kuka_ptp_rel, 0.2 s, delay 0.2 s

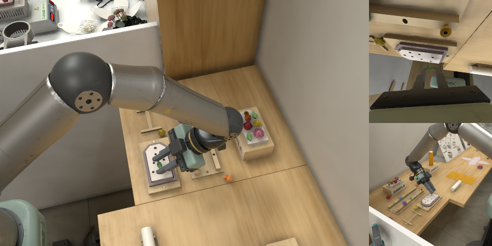R joints 76 53 -7 86 15 91 -9, 153 -417 869, 7 75 -66, -98 -8 -20, 25. Torso joints 510. Camera -297 -404 1684, 56 -11 -82, -23 -97 -4

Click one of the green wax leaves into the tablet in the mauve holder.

PTP_REL {A1 -0.32, A2 0.16, A3 -0.24, A4 1.46, A5 0.00, A6 -1.23, A7 0.62}
GRIP(19.3)
